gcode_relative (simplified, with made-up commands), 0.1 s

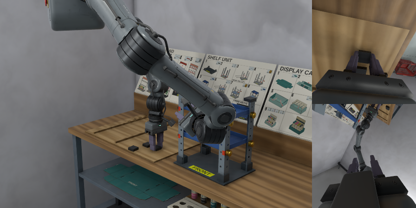R 312 -283 340, -2 100 0, -74 -1 -68, 38. L 348 189 24, 0 0 -100, -89 -45 0, 34. Base. Camera -137 -1520 754, 26 92 -28, 96 -28 -1

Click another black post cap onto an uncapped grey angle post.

T2 G91 G1 X0.1 Y0.0 Z13.5 A0.0 B0.0 C0.0 S0.0
